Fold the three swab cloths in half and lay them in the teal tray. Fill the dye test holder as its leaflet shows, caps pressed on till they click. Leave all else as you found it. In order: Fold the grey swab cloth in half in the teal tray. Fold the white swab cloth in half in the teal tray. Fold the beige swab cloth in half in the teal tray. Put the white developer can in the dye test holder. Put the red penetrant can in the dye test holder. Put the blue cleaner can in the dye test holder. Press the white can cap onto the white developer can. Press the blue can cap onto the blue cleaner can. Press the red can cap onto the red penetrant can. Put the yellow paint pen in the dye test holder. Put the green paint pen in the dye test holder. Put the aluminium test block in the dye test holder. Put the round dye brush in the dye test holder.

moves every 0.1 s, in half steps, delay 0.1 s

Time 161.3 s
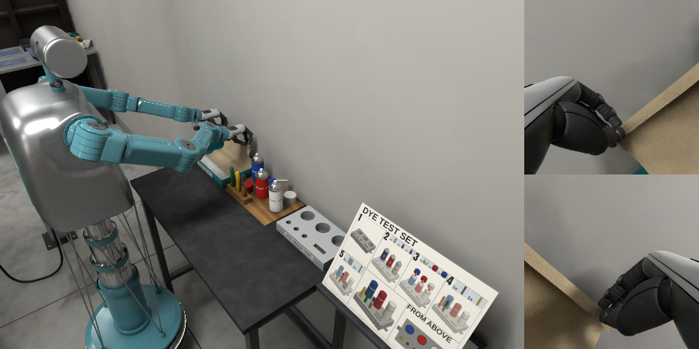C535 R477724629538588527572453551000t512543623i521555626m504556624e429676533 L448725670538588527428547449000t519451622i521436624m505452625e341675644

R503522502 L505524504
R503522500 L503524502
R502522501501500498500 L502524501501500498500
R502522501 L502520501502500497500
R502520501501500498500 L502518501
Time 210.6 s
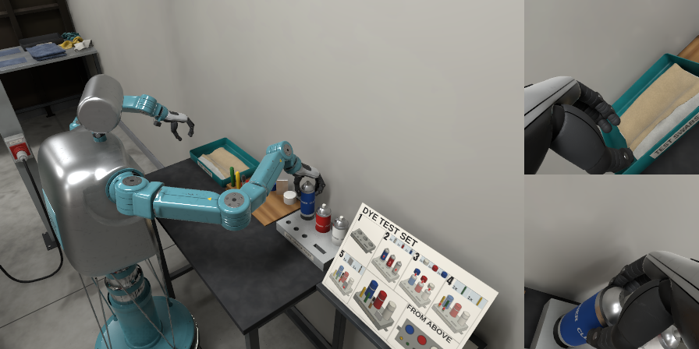C535 R536723534500600500598500519044t515516624i522575625m504575625e477683466 L411712630512599507415514449033t515477624i521429625m504429625e321681649

hold
hold
hold
R500504502t503527493i499483496
R499512504
R499518504
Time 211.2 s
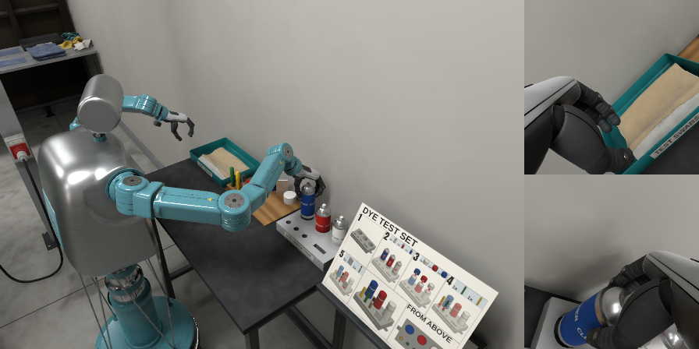C535 R536725535500600500598500519044t515516624i522575625m504575625e477684466 L411712630512599507415514449033t515477624i521429625m504429625e321681649

R500520502
R500522500
R500524500
R500522500
R500522500
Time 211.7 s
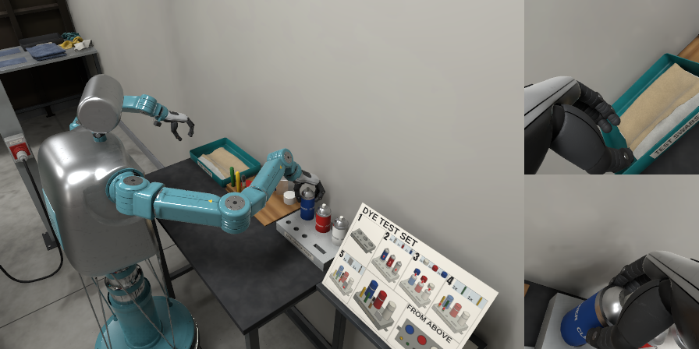C535 R537731535500600500598500519044t516516624i522575625m504575625e476686466 L411712630512599507415514449033t515477624i521429625m504429625e321681649

R500518500
R500514500
hold
R500502500
hold
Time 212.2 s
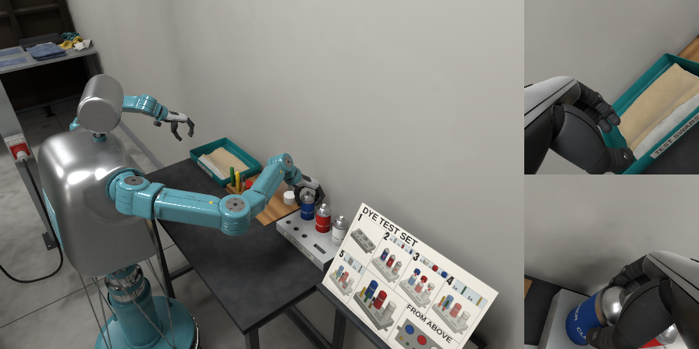C535 R537734535500600500598500519044t516516624i522575625m504575625e476688466 L411712630512599507415514449033t515477624i521429625m504429625e321681649

hold
R498500500t501514498i499491499m500495499
Rt499500500i500499500m500499500
Rt500499500i500501500m500501500
Rt500499500i500502500m500502500
Rt500499500i500502500m500503500
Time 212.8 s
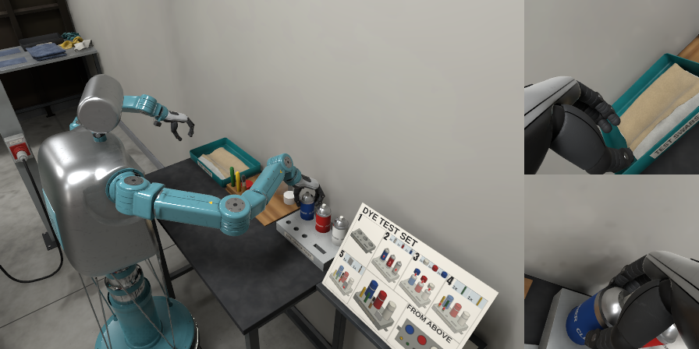C535 R536734535500600500598500519048t515513624i522577626m504577626e476688466 L411712630512599507415514449033t515477624i521429625m504429625e321681649

Rt500498500i500503500m500503500
Rt500493500i500508500m500508500
hold
Rt500496500
hold
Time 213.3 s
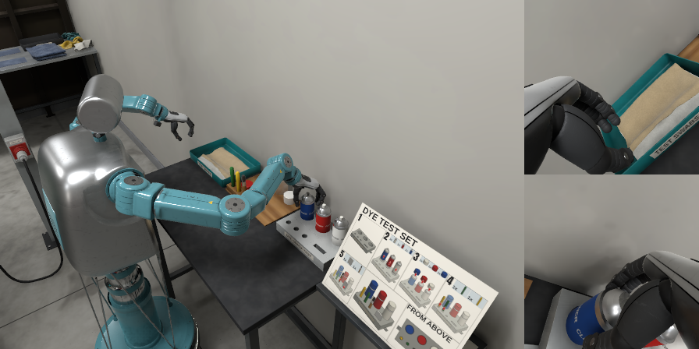C535 R536734535500600500598500519063t515507624i522585626m504585626e476688466 L411712630512599507415514449033t515477624i521429625m504429625e321681649

Rt500501500m501501500
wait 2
R500486500
R500470500
R500458500
R500454500
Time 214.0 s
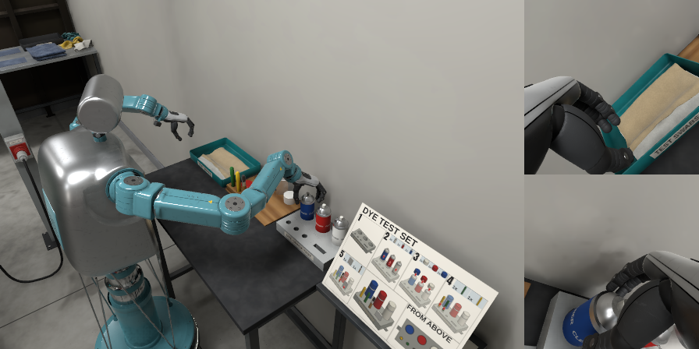C535 R536729535500600500598500519062t515508624i522585626m504586626e476686466 L411712630512599507415514449033t515477624i521429625m504429625e321681649

R500450502
R497450505500502500500e505474507
R490458516500506500500
R481470529502512500500
R472482543504520501500
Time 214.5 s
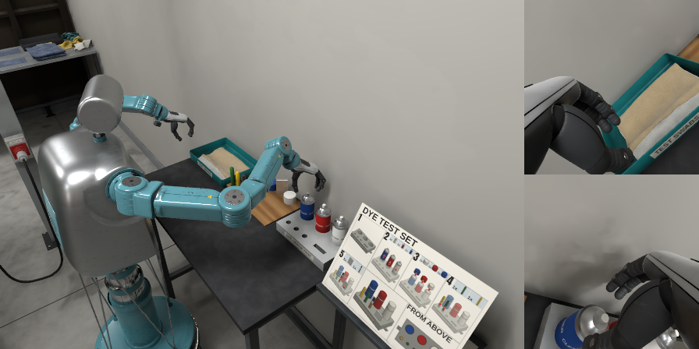C535 R534718538500600501599500515062t515508624i522585626m504586626e477681469 L411712630512599507415514449033t515477624i521429625m504429625e321681649

R468494552504524501500
R470508553506526499500
R477522548506526499500
R480534545506528499500
R482540543506528499500
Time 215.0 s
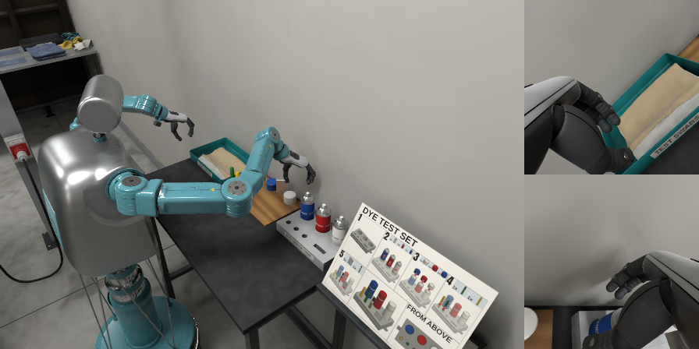C535 R527721552501600506600499490062t515508624i522585626m504586626e477683482 L411712630512599507415514449033t515477624i521429625m504429625e321681649

R484540542506528499500
R484540542507528497500e490514551
R484540542507528497500
R485540540506526499500
R489546532504520499500
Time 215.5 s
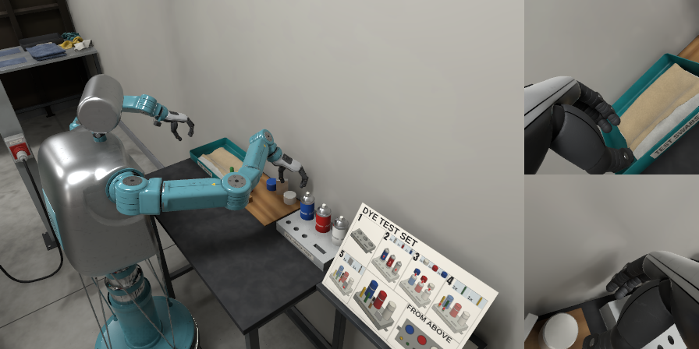C535 R523731563504599511594500465062t515508624i522585626m504586626e475688496 L411712630512599507415514449033t515477624i521429625m504429625e321681649

R492550525502516498500
R498552518502510498500
R499554514500506500500
R500550508
R499546504
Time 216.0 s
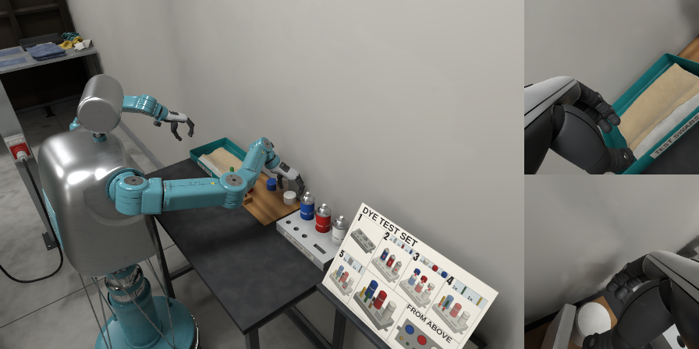C535 R522745568506599512590500457062t515508624i522585626m504586626e471695504 L411712630512599507415514449033t515477624i521429625m504429625e321681649

R500540500
R500536500
R500520502
hold
hold
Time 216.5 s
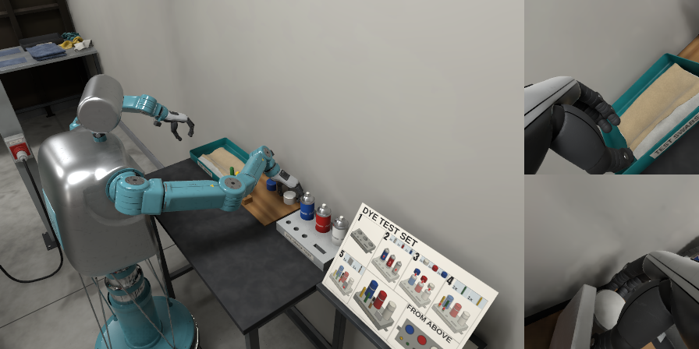C535 R522752568506599512590500457062t515508624i522585626m504586626e469698505 L411712630512599507415514449033t515477624i521429625m504429625e321681649

R500500498t500503500i500498500m500497500
Rt500505500i500496500m500495500
Rt500505500m500495500
Rt500505500i500496500m500495500
Rt500504500i500495500m500495500
Rt500504500i500495500m500495500
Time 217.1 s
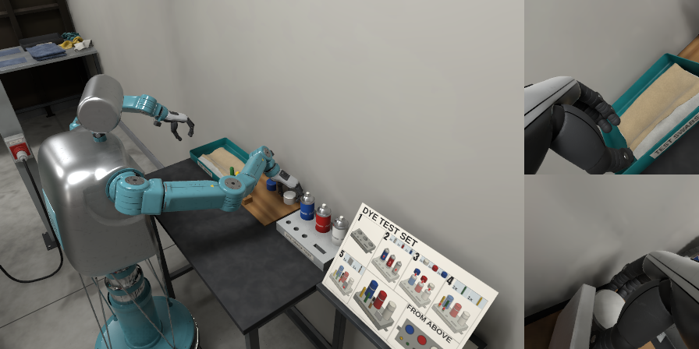C535 R522752568506599512590500457052t515514624i521581626m504580626e469698505 L411712630512599507415514449033t515477624i521429625m504429625e321681649

Rt500504500i500495500m500494500
Rt500499500i500494500m500499500
Rt500501500i500499500m500499500
Rt500513498i499493498m500496498
Rt502527494i499486496m500491497
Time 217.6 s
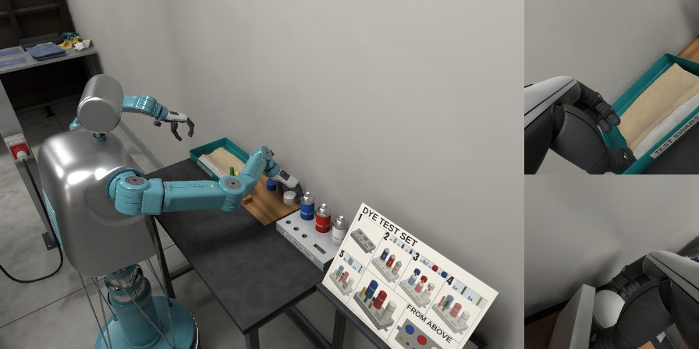C535 R522752568506599512590500457047t515514625i522576626m504576626e469698505 L411712630512599507415514449033t515477624i521429625m504429625e321681649

Rt503534491i499480495m500489497
Rm500489497
Rt502532491i499479495m500487497
hold
hold
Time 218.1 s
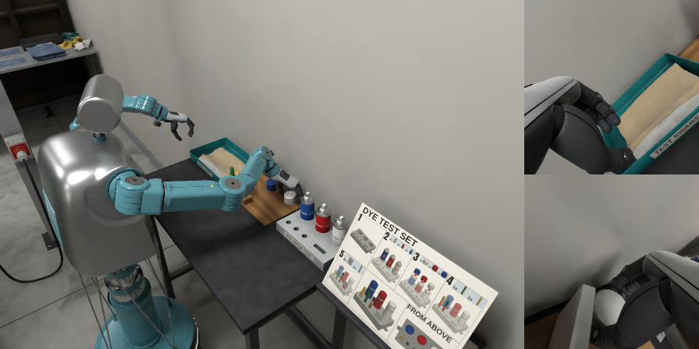C535 R522752568506599512590500457040t515519624i521574625m504574625e469698505 L411712630512599507415514449033t515477624i521429625m504429625e321681649

hold
R500486500
R500470500e509480496
R500458500
R500454500
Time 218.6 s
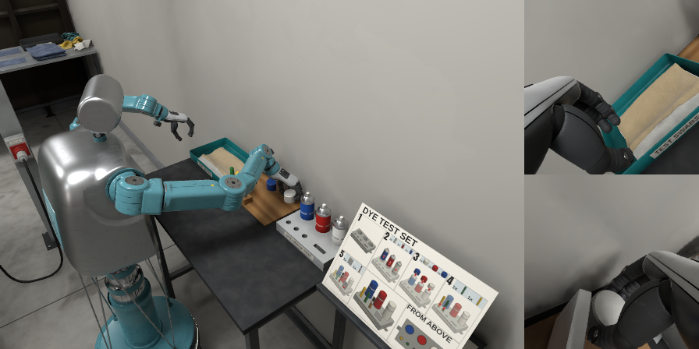C535 R522748568506599512590500457040t515518624i521574625m504574625e471695504 L411712630512599507415514449033t515477624i521429625m504429625e321681649

R498450498
R499448496500498500500
R499444496500496500500
R497440493500496500500
R495438493500496500500
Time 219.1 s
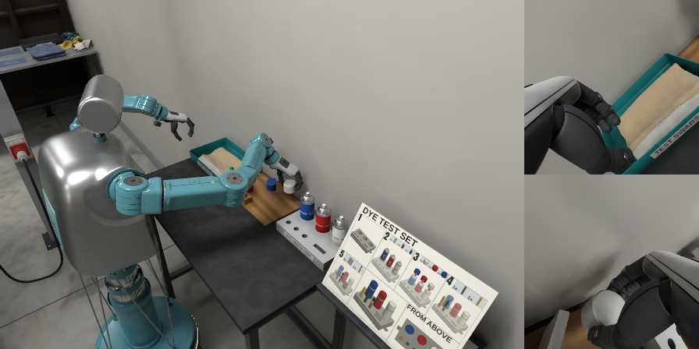C535 R522734567506599512591500459040t515518624i521574625m504574625e473689501 L411712630512599507415514449033t515477624i521429625m504429625e321681649

R498434491500496500500
R498434489500494500500e509464486
R502436484500494500500
R509448471500492502500
R518460457500492502500
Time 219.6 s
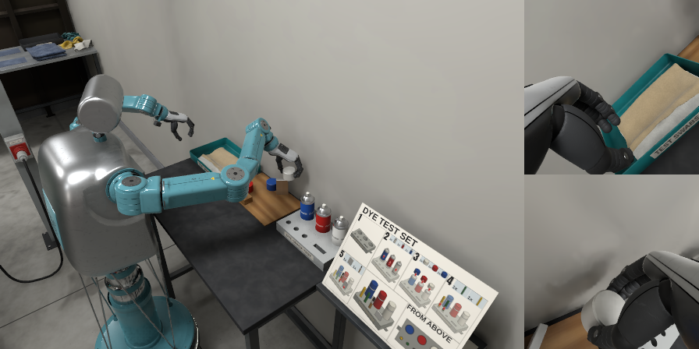C535 R522717564506599513593499463040t515518624i521573625m504574625e476681496 L411712630512599507415514449033t515477624i521429625m504429625e321681649

R525470444500490500500
R529478437500488500500
R530482431500488500500
R532482431500488500500
R536486432500488500500e502490437
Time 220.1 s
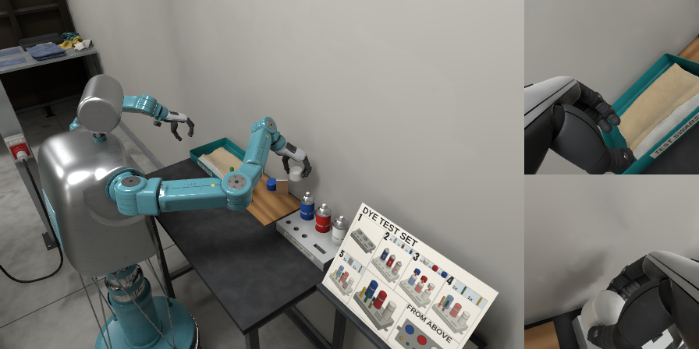C535 R529710547504599513596499473040t515518624i521573625m504574625e478680479 L411712630512599507415514449033t515477624i521429625m504429625e321681649

R539490435500490502500e497490440
R543494436500490500500
R545496436500490500500
R545500438500490500500
R543500438500490500500
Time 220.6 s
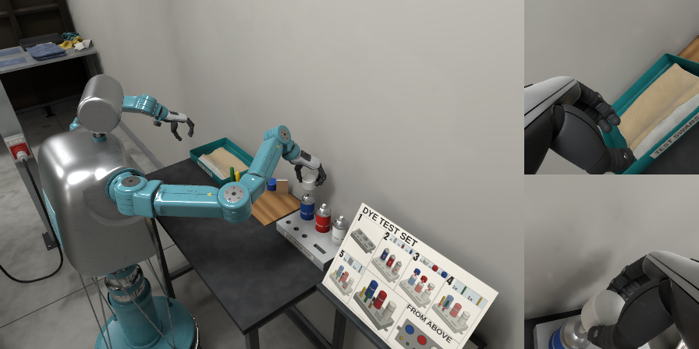C535 R540708530502599513599500483040t515518624i521573625m504574625e477679466 L411712630512599507415514449033t515477624i521429625m504429625e321681649

R542500440500490500500
R542500442500492500500
R541500444500492500500
R539500445500492498500
R537500447500492498500
